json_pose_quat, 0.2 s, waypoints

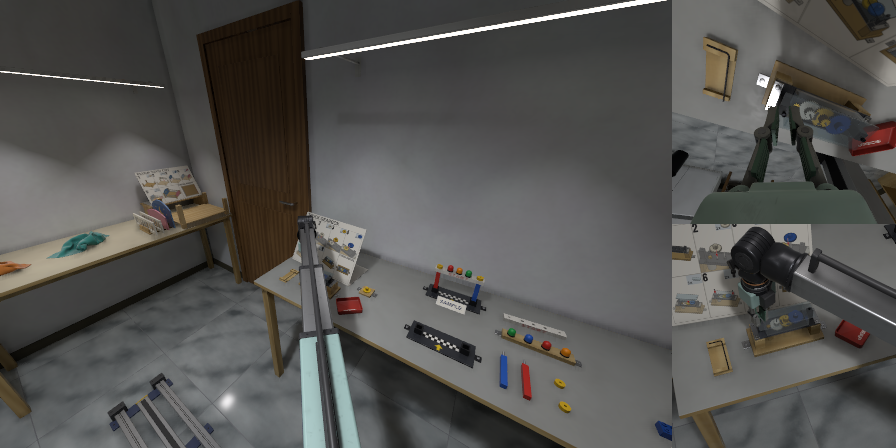R 664 -676 111, 0 0 -100, -92 -40 0, 13. Camera 5 92 771, 49 -77 -40, -84 -54 0
{"arm": {"position": [0.664, -0.676, 0.111], "rotation": [0.001, 0.837, -0.548, -0.001], "gripper": 0.013}}

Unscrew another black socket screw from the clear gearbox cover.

{"arm": {"position": [0.663, -0.677, 0.123], "rotation": [0.001, 0.704, -0.710, -0.001]}}
